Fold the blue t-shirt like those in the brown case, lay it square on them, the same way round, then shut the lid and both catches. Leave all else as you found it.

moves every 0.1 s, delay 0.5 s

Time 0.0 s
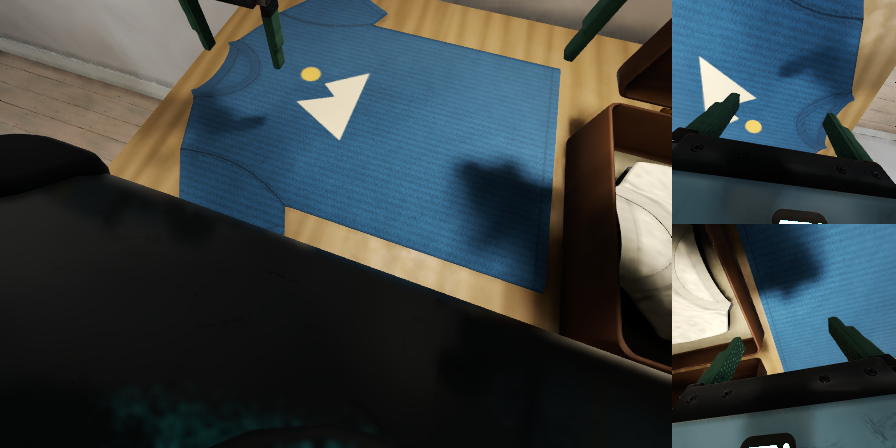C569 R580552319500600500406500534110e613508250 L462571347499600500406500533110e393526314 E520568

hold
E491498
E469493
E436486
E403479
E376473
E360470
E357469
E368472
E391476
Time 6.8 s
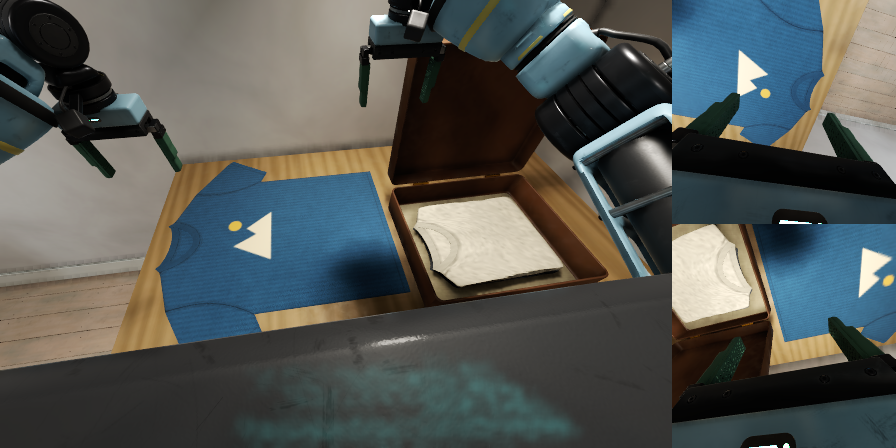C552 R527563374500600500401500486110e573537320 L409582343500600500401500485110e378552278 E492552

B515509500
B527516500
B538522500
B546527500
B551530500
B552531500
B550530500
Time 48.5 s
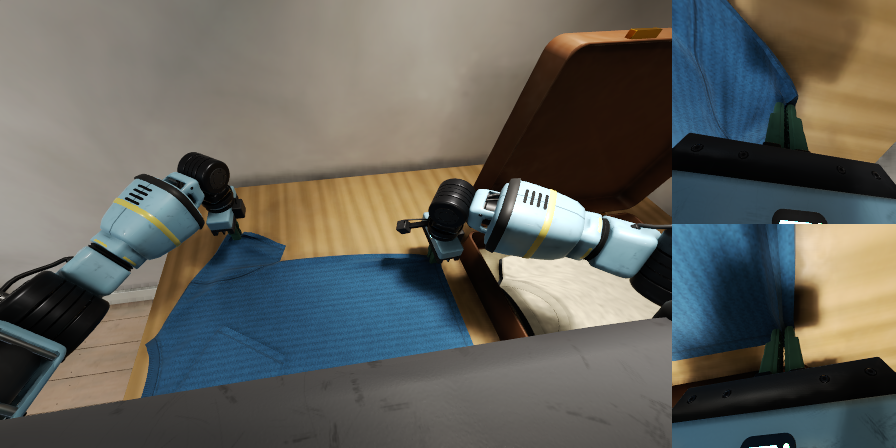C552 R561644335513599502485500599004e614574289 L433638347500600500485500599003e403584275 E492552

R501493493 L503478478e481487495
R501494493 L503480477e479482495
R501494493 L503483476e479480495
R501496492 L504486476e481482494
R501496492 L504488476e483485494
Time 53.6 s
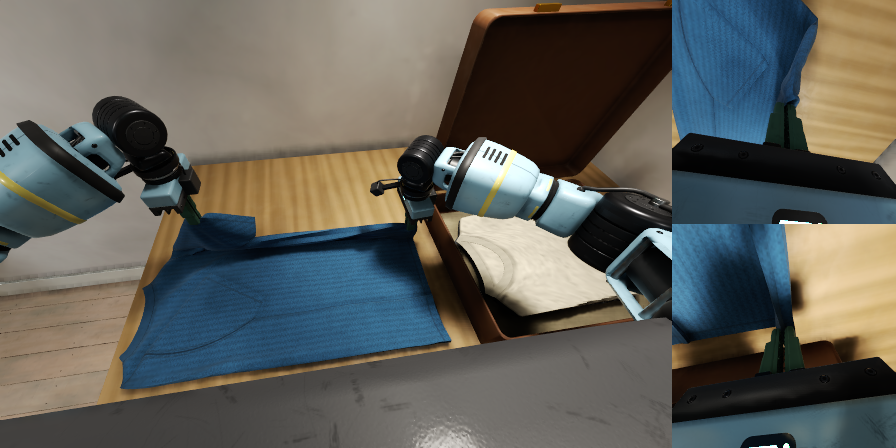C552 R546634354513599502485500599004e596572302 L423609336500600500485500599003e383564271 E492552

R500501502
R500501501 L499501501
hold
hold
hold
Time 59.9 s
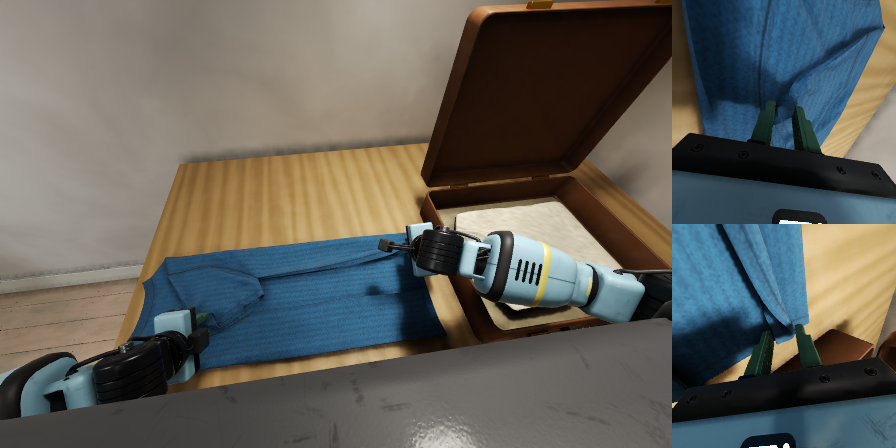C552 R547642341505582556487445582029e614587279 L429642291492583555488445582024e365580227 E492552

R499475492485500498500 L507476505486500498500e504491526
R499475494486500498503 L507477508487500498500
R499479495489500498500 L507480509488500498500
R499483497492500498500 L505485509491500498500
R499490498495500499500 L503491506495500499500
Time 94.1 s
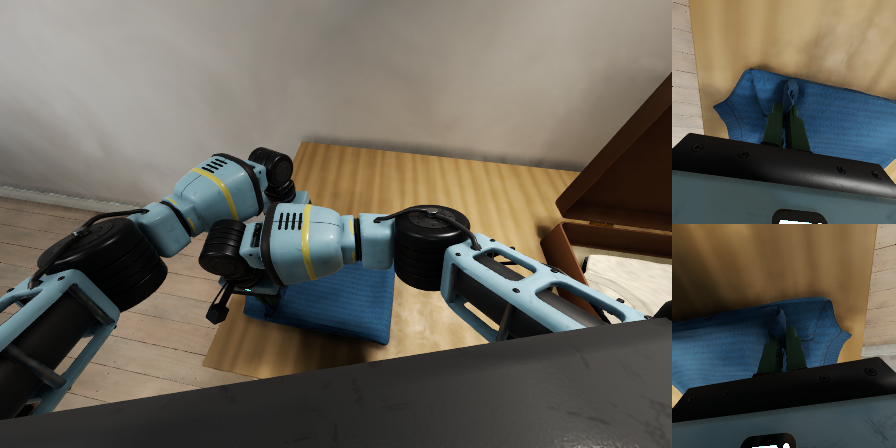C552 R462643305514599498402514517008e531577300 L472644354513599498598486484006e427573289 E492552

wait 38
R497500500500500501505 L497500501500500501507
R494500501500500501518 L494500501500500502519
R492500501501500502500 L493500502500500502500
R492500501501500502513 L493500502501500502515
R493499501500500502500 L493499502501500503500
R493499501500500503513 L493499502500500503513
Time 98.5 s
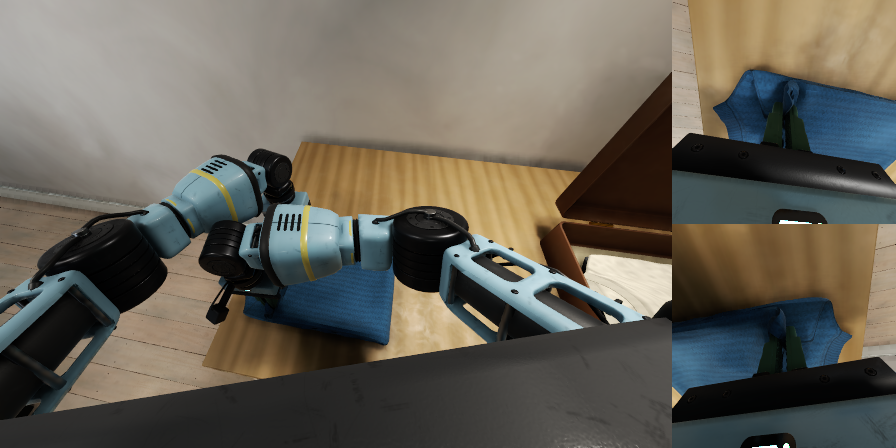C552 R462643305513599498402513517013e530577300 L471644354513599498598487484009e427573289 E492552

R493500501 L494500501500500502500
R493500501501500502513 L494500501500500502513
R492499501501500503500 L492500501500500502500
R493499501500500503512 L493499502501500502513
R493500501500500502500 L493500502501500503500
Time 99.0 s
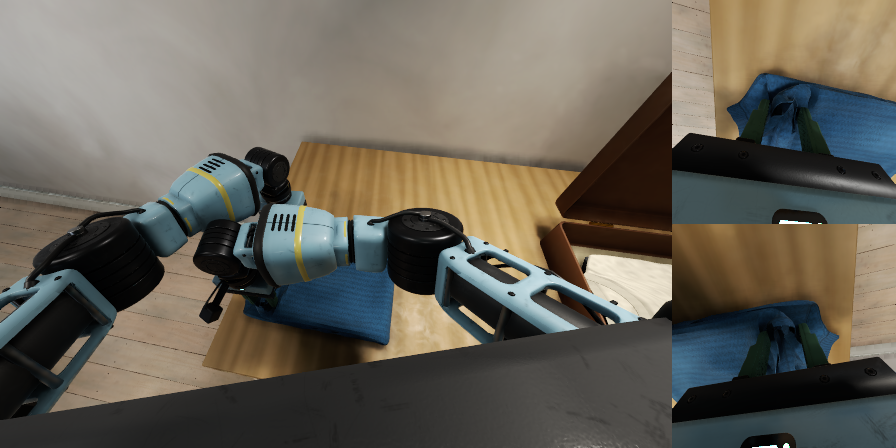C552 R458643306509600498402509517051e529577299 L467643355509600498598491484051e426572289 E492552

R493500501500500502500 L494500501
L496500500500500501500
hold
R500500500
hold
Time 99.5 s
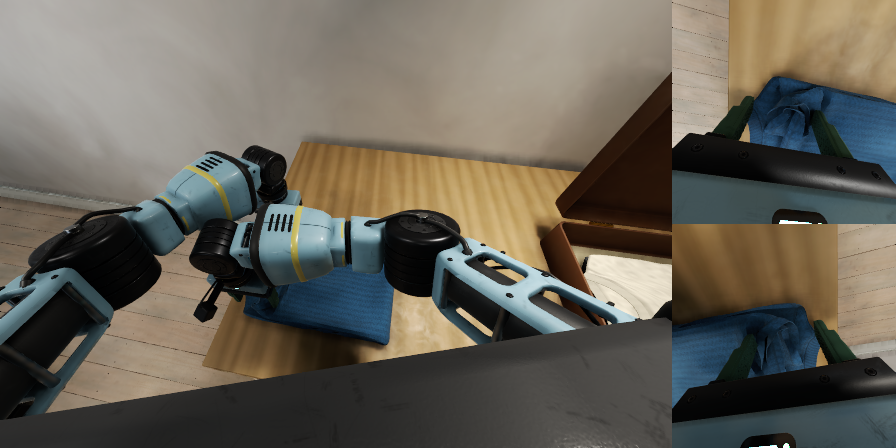C552 R454643306505600499402505517076e527577298 L463643356505600499599495484076e425572289 E492552

R500500500501500500494 L500500501500500500493
R498500500 L499500501
R497500500500500501493 L497499501500500501487
R496499500 L496499501
R496500500500500501493 L496500501500500501493
R495500500 L496500501
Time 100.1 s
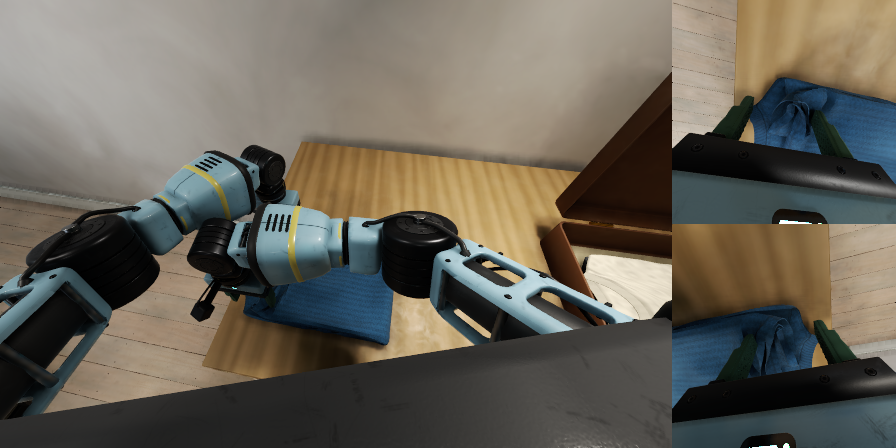C552 R453643306504600500401504517070e527577298 L462643356504600499599496484070e425572290 E492552

R496500500500500500494 L495500502500500501494
R496499500500500501500 L495500502
R496499501500500501493e497496500 L496500501500500501493
R496500500e496496500 L496500501
R495500500500500501493 L496500501501500500493
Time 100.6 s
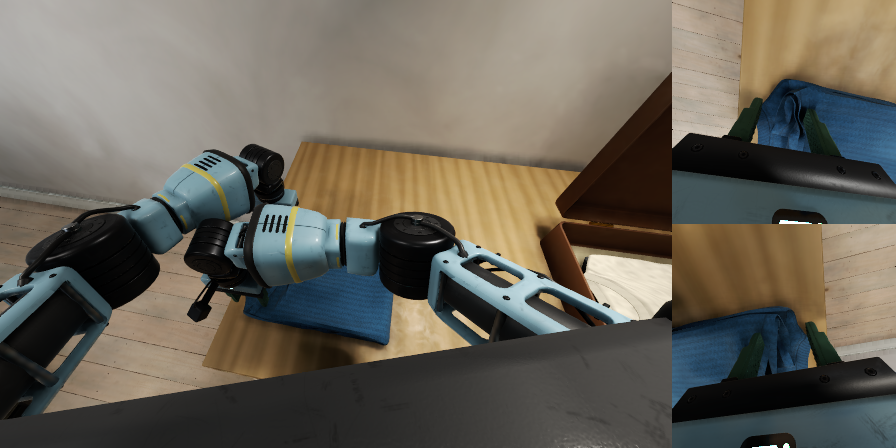C552 R451643306502600500401502517056e525577297 L461643356502600499599498484056e425571290 E492552

R496501500500500501500 L496500501
R496499501 L496499502500500501500
R497500500
L499500500
L499500500
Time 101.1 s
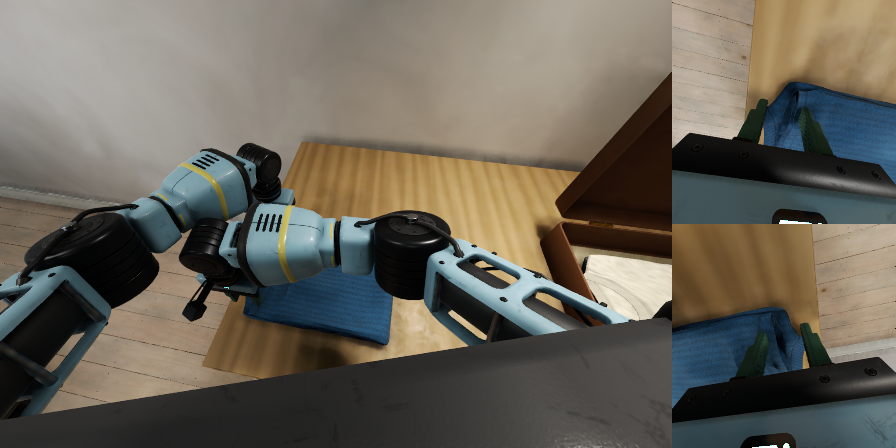C552 R448642306501600500401501517036e523576297 L458643357501600500599499484036e424571290 E492552

hold
R500500500500500500503 L501500500500500500503
R501496500 L501497500
R501491500500500499500 L500491500500500499500
R500490500 L500489500500500498500
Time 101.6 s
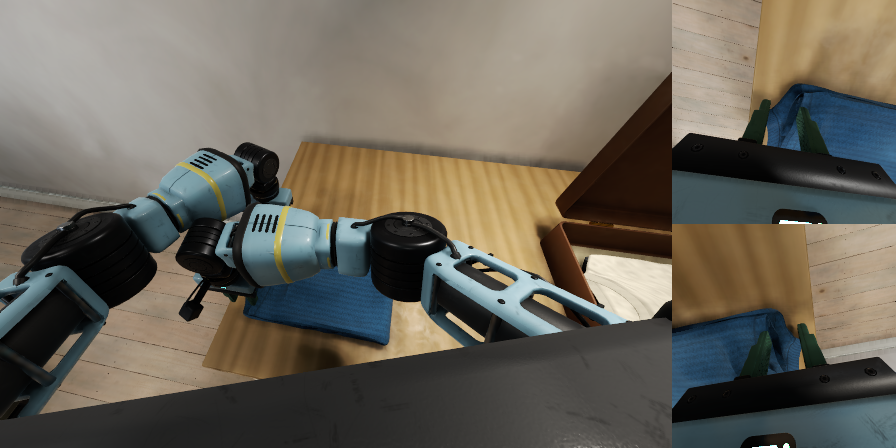C552 R447642307500600500401500517036e522576296 L457643358500600500599500484036e424571290 E492552

R500491500500500498508 L500491500500500498508
R501494500500500497500 L502495499499500497500
R502497500499500497513 L502497499499500497513
R505500499499500496500 L504500499499500496500e498498500
R509501499499500494500 L509502498499500494500e498498500
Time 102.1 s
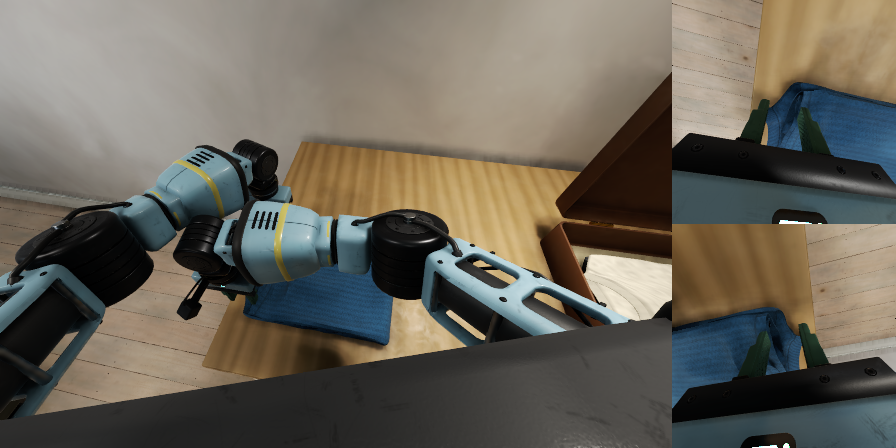C552 R447640307501600500401501517039e522575297 L457640358501600500599499484039e423570290 E492552

R508502500499500495500 L508502498e499499500
L504501499500500498500
hold
hold
R500500499500500500503 L500500500500500500503
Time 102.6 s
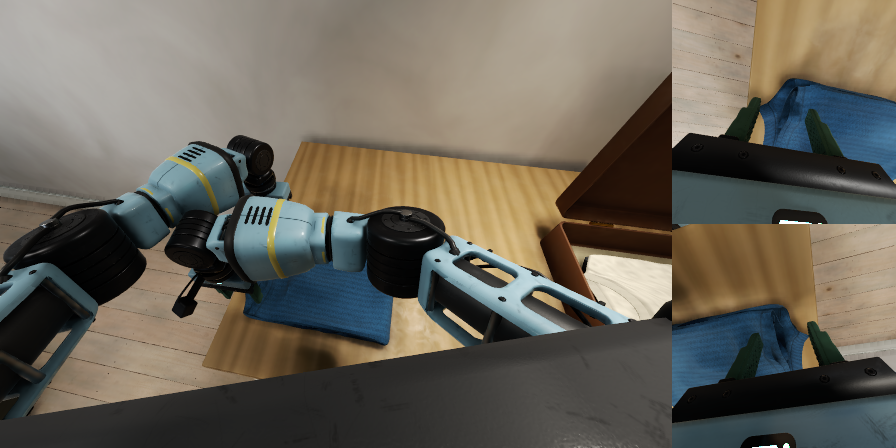C552 R450638306509600499402509517060e520573296 L459639357509600498598491484060e421569290 E492552

R501502499 L501501500
R503504499500500500505 L503503500500500500506
R504506499 L504506500
R505507499500500500504 L504507500500500500504
R504509499 L503509500
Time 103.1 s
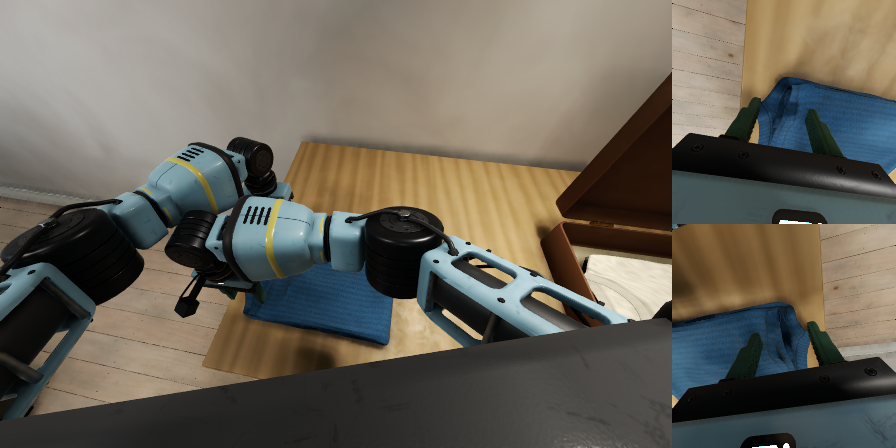C552 R450638306511599498402511517063e520573296 L460639357511599498598489484063e421569290 E492552

R502510500 L502510500
R501510500 L501510500
R500510500 L501510500
R500511500 L500510500
R500510499 L500509500
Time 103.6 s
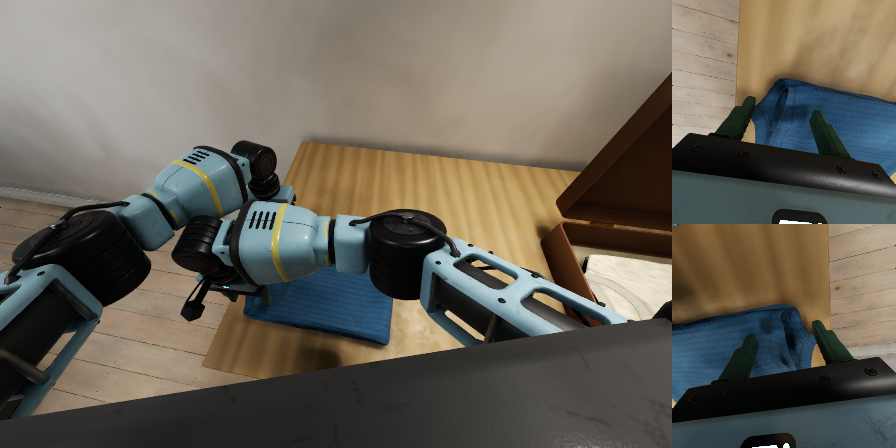C552 R452642306511599498402511517072e522575296 L462642357511599498598489484073e423570290 E492552

R500507500 L500507500
R500505500 L500506500
R500504500
hold
hold
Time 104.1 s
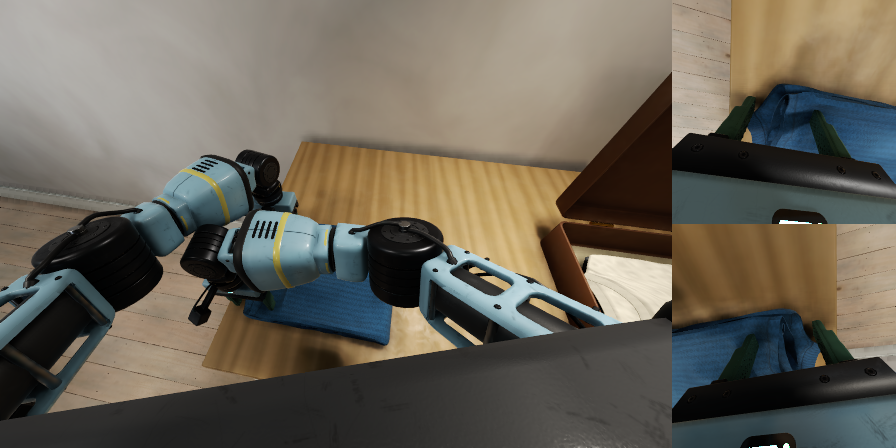C552 R453647306511599498402511517072e521578295 L462647357511599498598489484073e426573289 E492552

R501504500500500500496 L501503500499500500495
R502504499500500499491 L502503500499500500490
R504504499 L503502500500500499500
R504504500499500499492 L502502500500500499493
R504504500 L503502499500500499500
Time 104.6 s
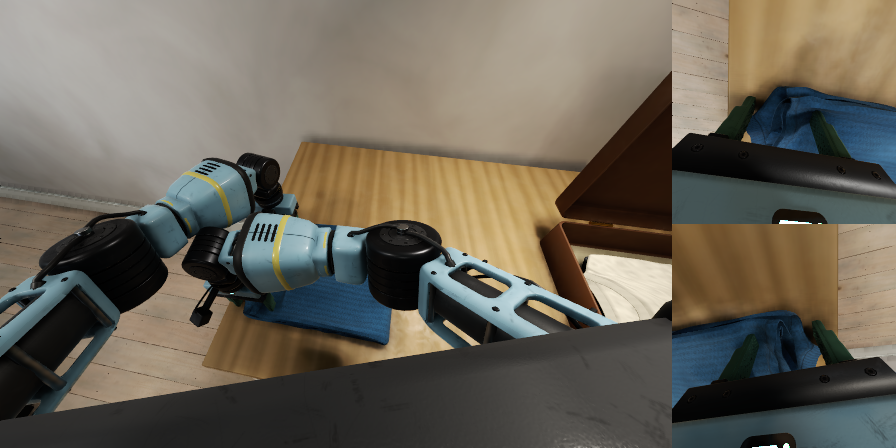C552 R452648306511599498402511517071e521578294 L462648357511599498598489484072e427573289 E492552

R504503500499500499496 L502502499500500499496
R504504499 L502502500
R503504500500500499494 L502502500500500500495
R504504499 L503503500500500499500
R504504500500500499495 L502503500500500499495
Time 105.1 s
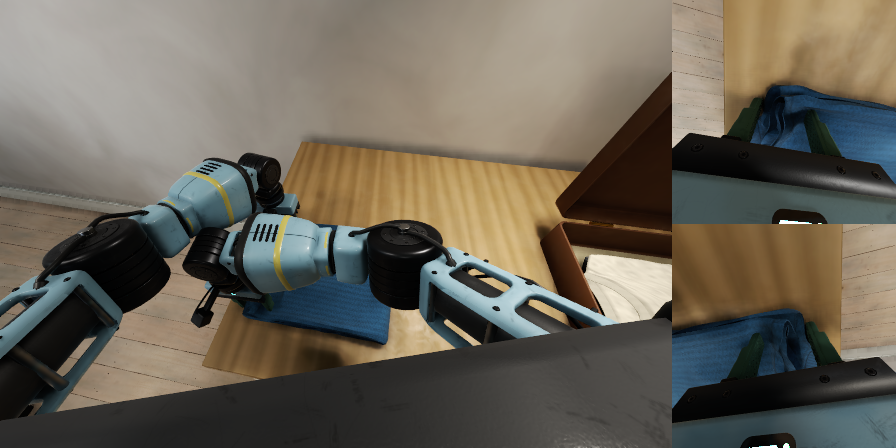C552 R453648306512599498402512517056e521578295 L464648357512599498598488484056e428573289 E492552

R504504500 L503502499
R503504500499500499495 L502502500499500500496
R504504500 L502503500499500499500
R503504500 L502503500
hold
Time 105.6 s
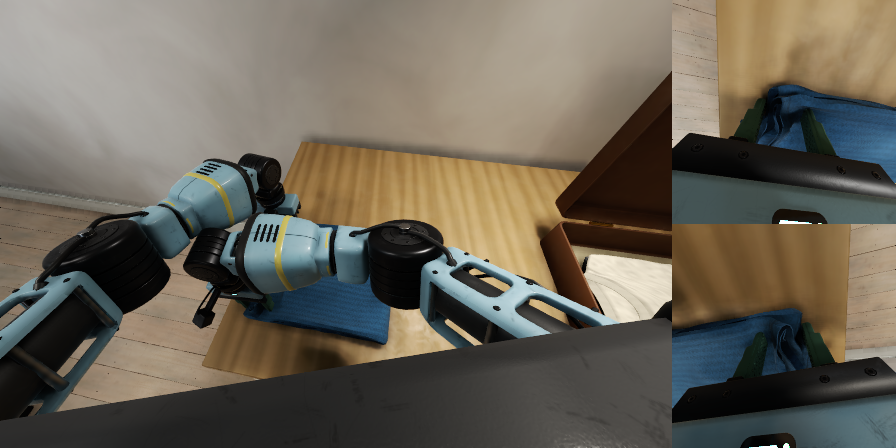C552 R455648305514599498402514516043e522578295 L465648357515599498598485484043e428574289 E492552

R502504500
hold
R502504500500500500503
hold
hold
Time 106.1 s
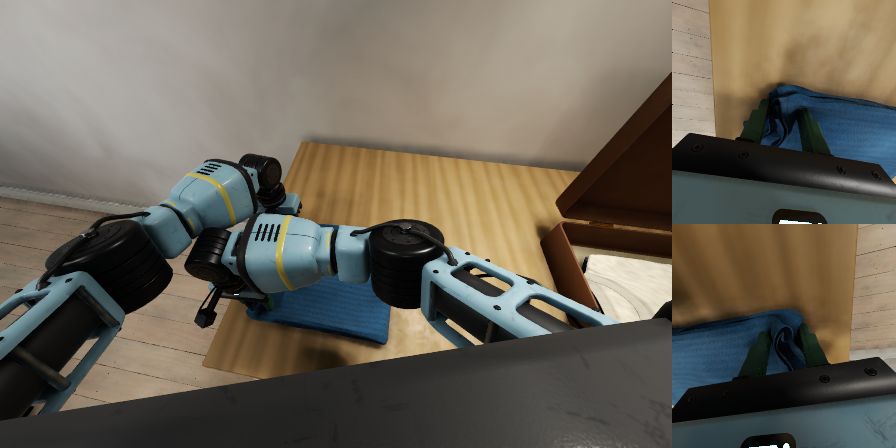C552 R456648305515599497403515516038e522578295 L466648357516599497597484484039e429574289 E492552

R502504500500501500497
hold
hold
hold
hold
R502503500500500500495 L502502499500500500494
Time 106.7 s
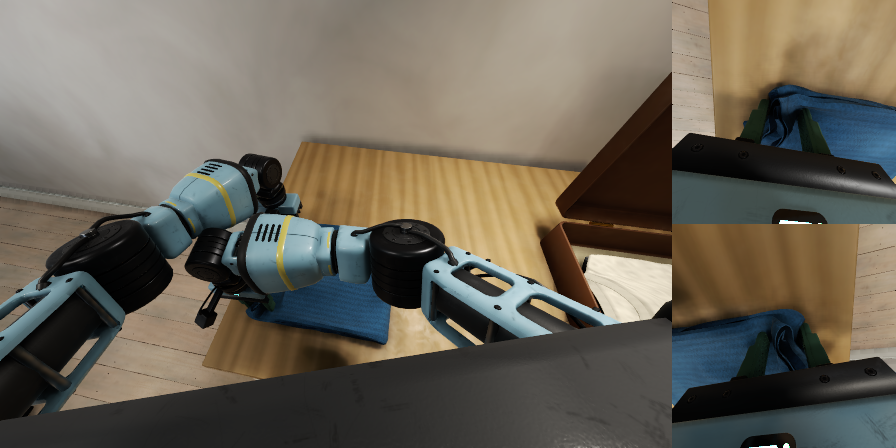C552 R456648305515599498403516517039e522579295 L466648357516599497597484484039e429574289 E492552

R503503500500500500490e502498502 L503502499500500500490
R502504500 L503503499
R502504500499500501493 L504503499500500500490
R503504500 L504502499
R503504500500500500493 L504502500
R504504500 L503502500500500501490
R503504500500500501493 L502503500500500501490
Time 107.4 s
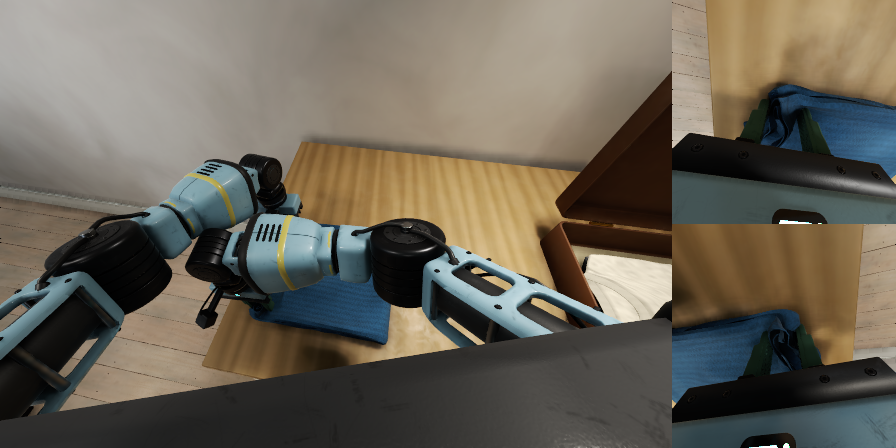C552 R457648305516599498403516517029e523578296 L467648356516599497597484484039e429574289 E492552

R504504500 L502503499500500500490
R504505499500500500492 L502503499500500500490
R504505499500500500492 L502504499500500501491
R504505499 L502504499
hold
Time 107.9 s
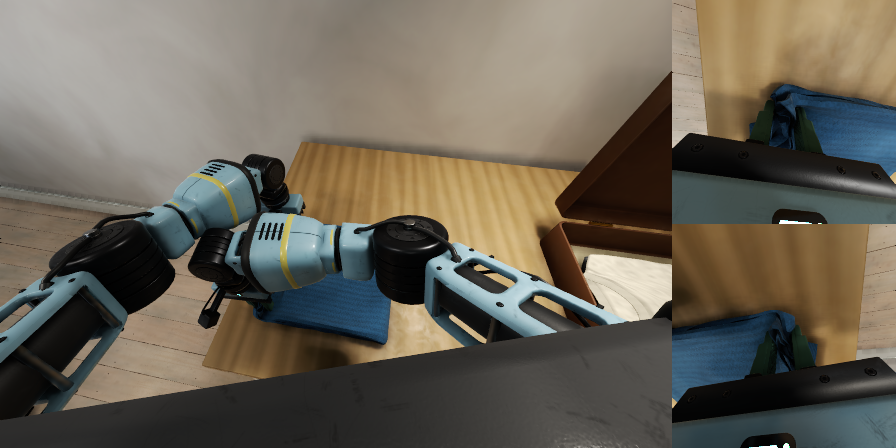C552 R458648305516599498403516517016e524578297 L468648356516599498597484484022e429574290 E492552

L501505499499500500500
R503505500499500499509
L500504499499500500507
R502505500500500500506
hold
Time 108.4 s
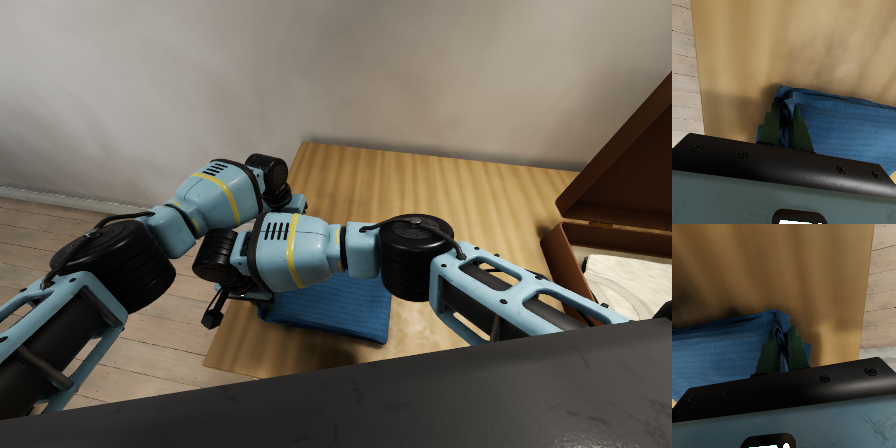C552 R459647305515599498403515516011e526578298 L469648356515599498598484484012e429574290 E492552

hold
hold
hold
R502505500499501499490 L500505499500500500490
hold
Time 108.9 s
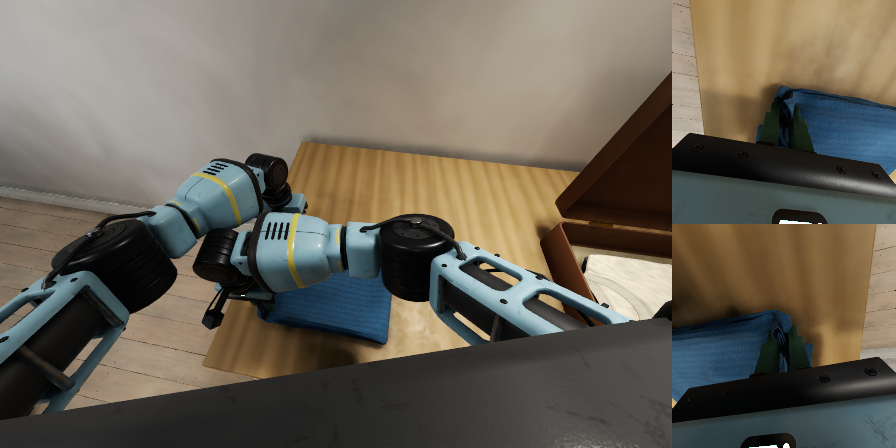C552 R459647305515599498402515516012e526578297 L470648356516599497597484484012e430574290 E492552

L499505500500500501495
L499505500
hold
hold
hold
hold
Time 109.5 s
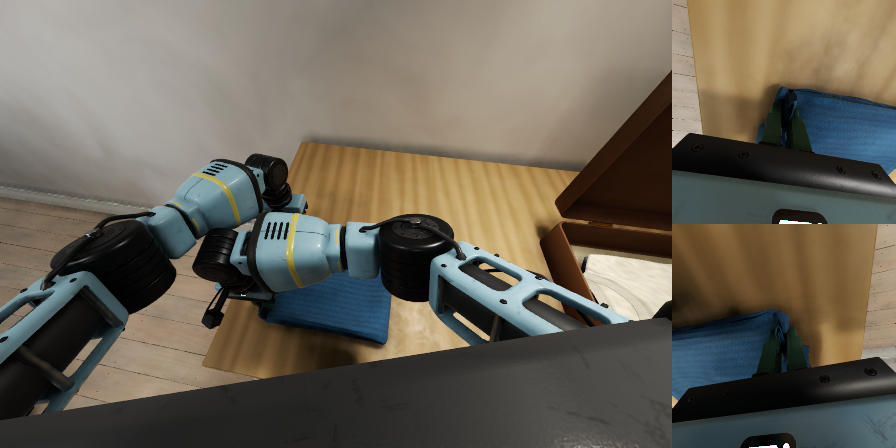C552 R460647305516599498403516517009e526578297 L470648356516599498597484484009e430574290 E492552

E499499
E488497
E464491
E432483
E399474
E373468
E357464
E354463
E362465
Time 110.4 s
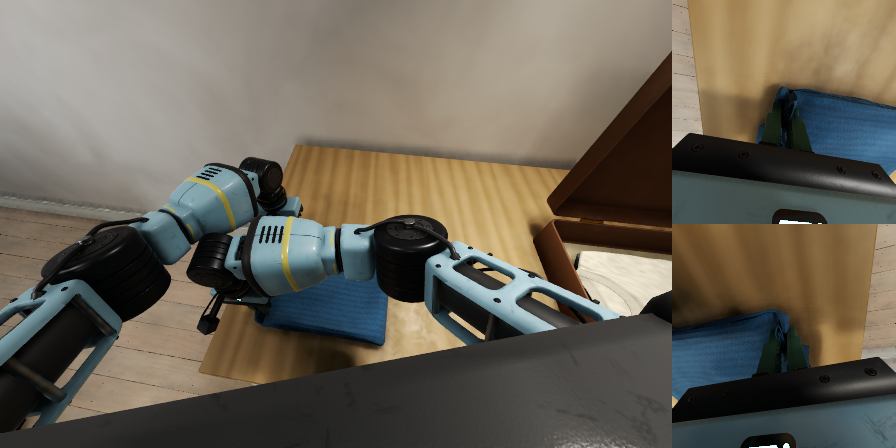C551 R454648301516599499402516509009e520579299 L460648353516599499598484492009e425574284 E487551

E382470
E412477
E448486
hold
hold
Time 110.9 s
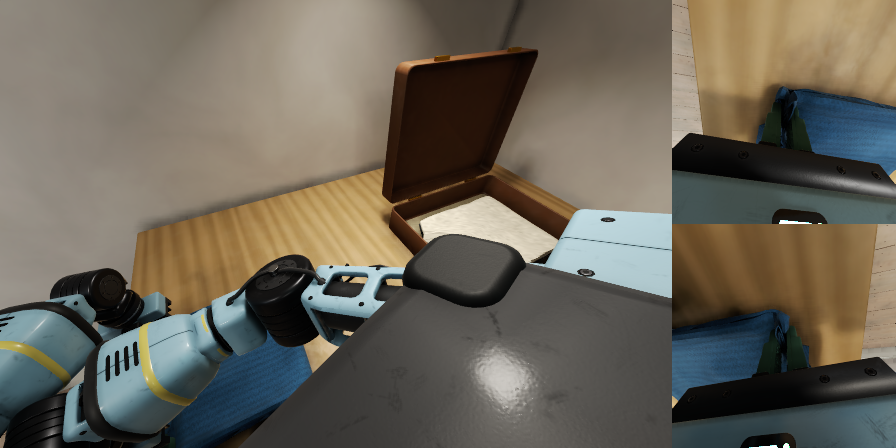C541 R419651253513599509419516444009e471582295 L390651297513599509581484557009e409578222 E447541

hold
hold
hold
hold
E502501
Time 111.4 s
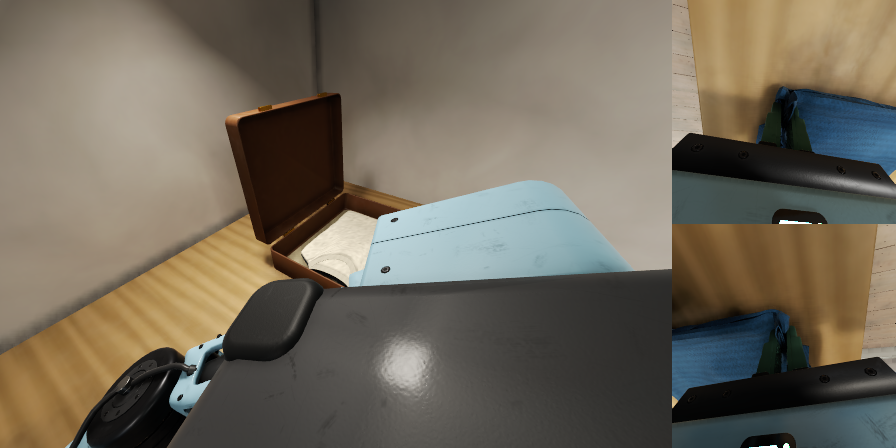C535 R416653221509599514446516418009e449584279 L373654251508599513554484583009e418580188 E425535

E515504
E542510
E575517
E607524
E630529
E644532
E645532
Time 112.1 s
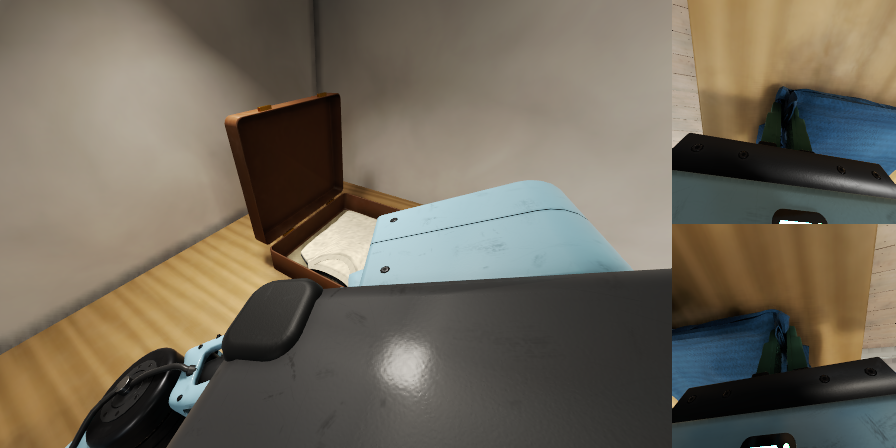C536 R416653226509599513441516421009e452584282 L374653258509599513558484580009e416580193 E428536

E635530
E613525
R501505500 E581518
E546510
hold
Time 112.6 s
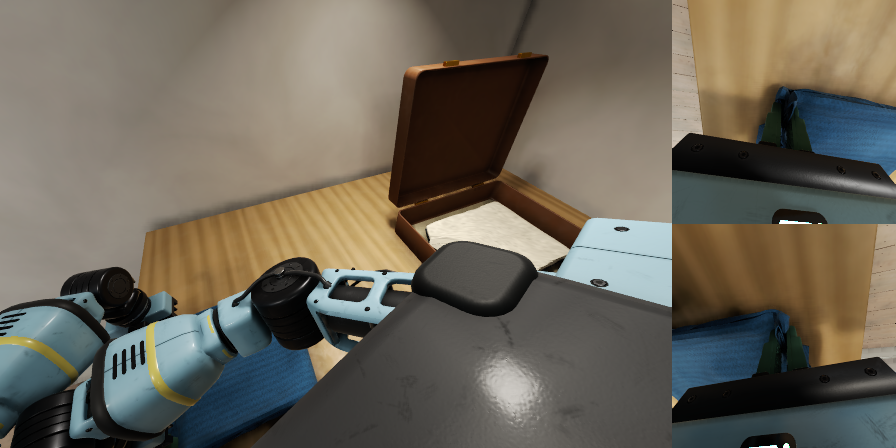C545 R432650280515599505405516475009e495581301 L420650331515599505595484526009e412577254 E467544

hold
hold
hold
hold
hold
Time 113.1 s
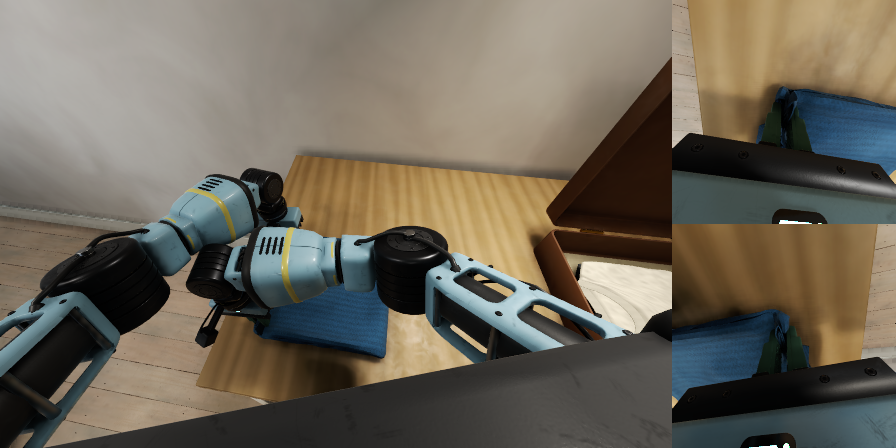C550 R459648304516599498403516516009e525579297 L469648355516599498598484485009e429575289 E492550

R502500500500500501500 L500499499
R503493499500500502500 L501493499500500502500
R505485499500500502500 L503485499500500503500
R507478499500500503500 L506478499500500503500
R508473499500500503500 L508473499500500503500
R509472498500500503500 L509471498500500503500e498483505
R510471498500500503500e518487512 L511470498501500503500
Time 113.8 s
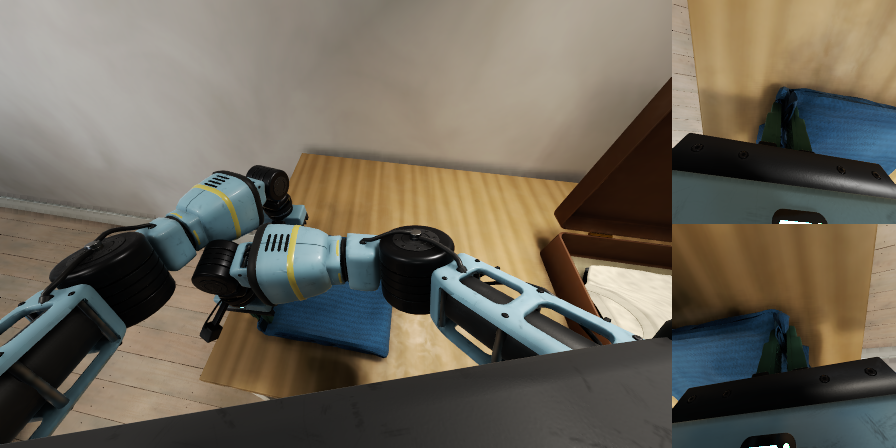C550 R460647304515599498403515517008e528579298 L470647355515599498598485484008e429574289 E492550

R512472497500500503500 L512471498500500503500
R513472498500500503500 L514473497500500503500
R514472497500500503500 L515473497500500503500
R514472497500500503500 L514472497500500503500
R514473497500499502500 L513472497500500503500
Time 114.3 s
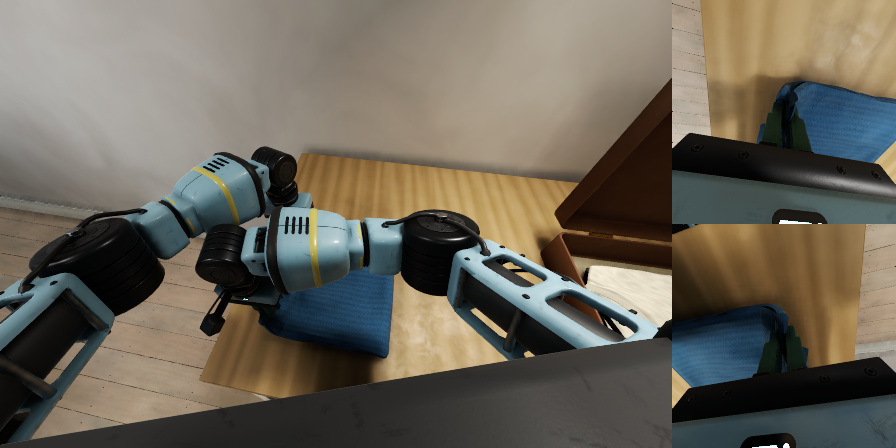C550 R464634303509600499402509517008e537574304 L474634355509600499598491484008e427566291 E492550

R513472498500500502500 L513472497501500503500
R512471498501500503500 L513471498501500503500
R512471497e513480507 L511471498500499502500
R511470497500499500500e510469508 L511470497
R510469497e508467507 L510468497500499500500
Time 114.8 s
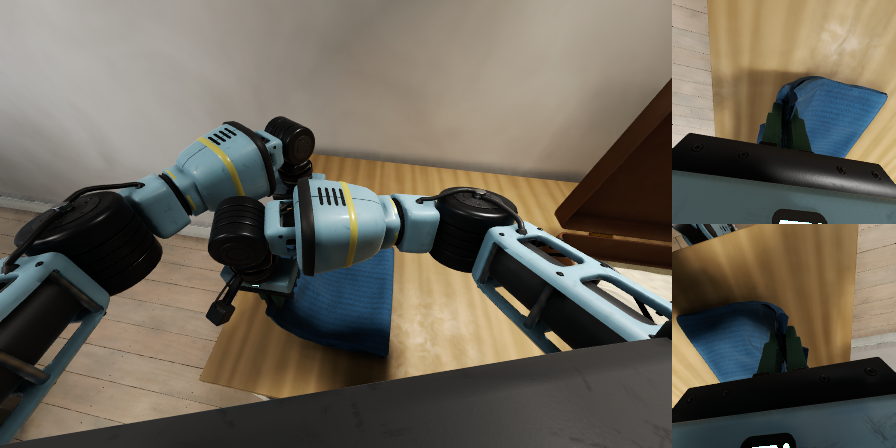C550 R471618302503600499402503517008e547569309 L481618353503600499599497484008e431559294 E492550

R510468497499499500500e509466506 L511467497
R509467497499498500500e508470505 L511467497500499500500
R509468497e507469503 L510468498
R509470497500499500500e508469501 L508470498500499500500
R509470498500499500500e508474500 L507470497500499500500
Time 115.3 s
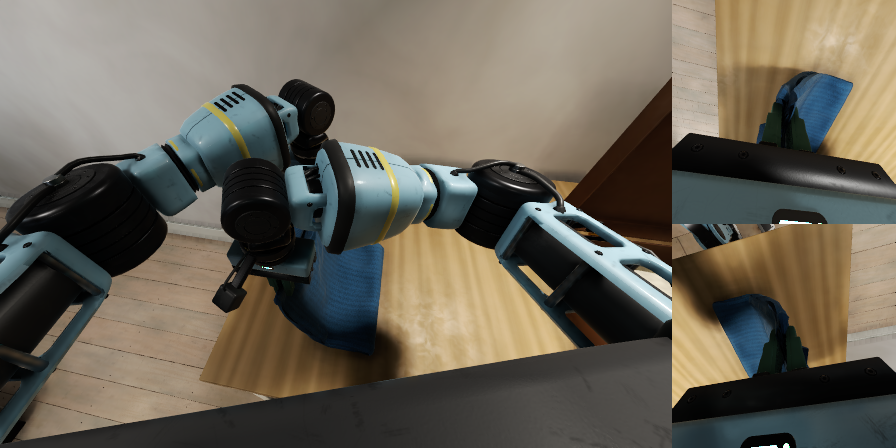C550 R478602301500600501401500516008e553557313 L487602352500600500599500485008e436550295 E492550

R510474498500498500500e509483500 L504474498500498500500
R511477498500497500500e509480499 L502477498499497500500
R511479498500493499500e511476498 L499478498500493500500
R512481498499488499500e512482498 L495481498500488500500
R513482498499486500500e512488498 L491482497500486500500
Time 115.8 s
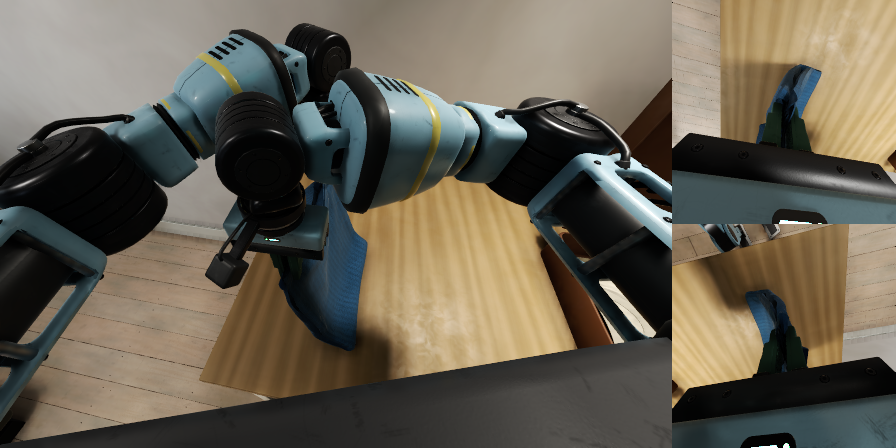C550 R483584299500600500401500514008e558540314 L493584351500600500599500486008e440541295 E492550

R513483498500486500500e512485497 L490483496500486500500
R513483499500486500500e514482496 L488483496500486500500
R514484499500486500500e514486496 L485484496499486500500e485486497
R514485499500486500500 L485485495499486500500e483483496
R513486500500486500500 L485485495500486500500e483482496
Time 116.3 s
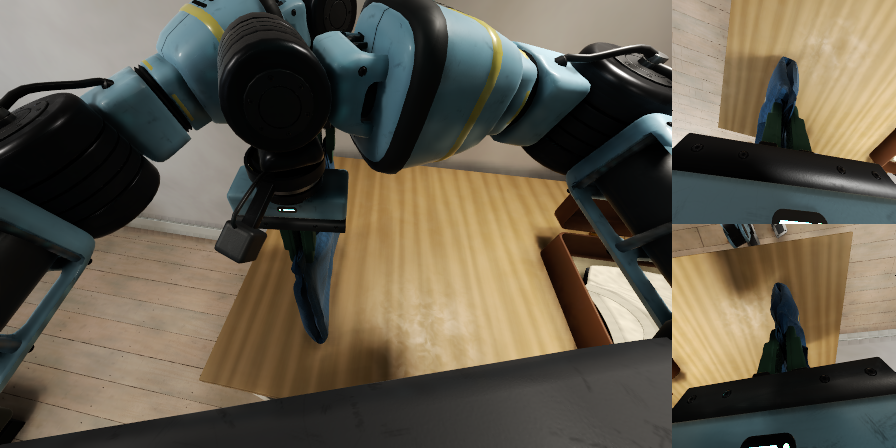C550 R489572298500600500400500501008e564530313 L492572349500600500600500500008e440535295 E492550

R513488500500486499500e512490496 L485487494500486500500e482486496
R513488500500486499500e514484494 L485488494500486500500e483489496
R511489500500486500500e512490495 L487490493500487500500e484493496
R510490500500487500500e510495497 L489490493500487500500e486490495
R510493501500487500500e509494496 L491492493499486500500e489488495
